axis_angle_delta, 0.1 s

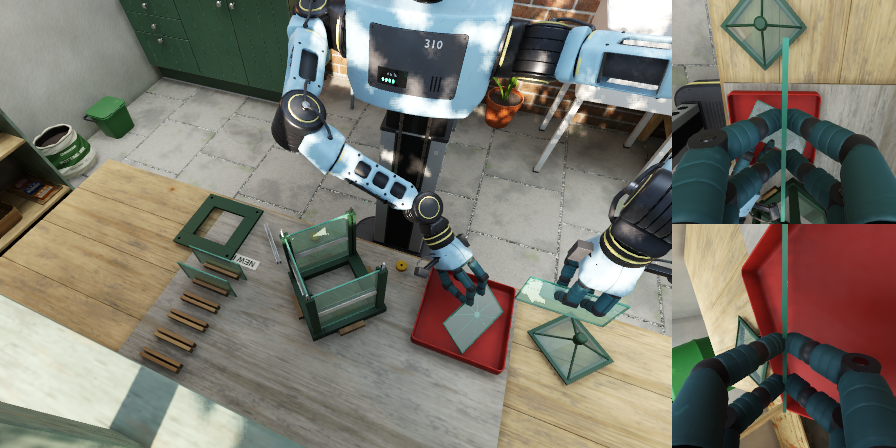R 436 246 77, 39 67 -63, -32 -55 -78, 0, tips 19 -5 130, 19 7 130, -19 6 130, -19 -6 130. L 486 366 260, 0 0 -100, 100 -4 0, 0, tips 19 6 130, 19 -6 130, -19 -6 131, -19 6 131. Camera 846 125 810, -54 -25 -80, -35 93 -5

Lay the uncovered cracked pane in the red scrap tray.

right position: -0.1 -0.1 -1.6; rotation: 0.75 -0.29 0.60 0.1; thumb: 0.0 2.1 -1.3; index: 0.0 -3.4 -2.5; middle: 0.0 -3.4 -2.6; ring: 0.0 3.3 -2.5
left position: 0.0 0.0 0.0; thumb: 0.0 -2.0 -1.1; index: -0.1 3.4 -2.7; middle: -0.1 3.5 -2.6; ring: 0.0 -3.7 -2.9
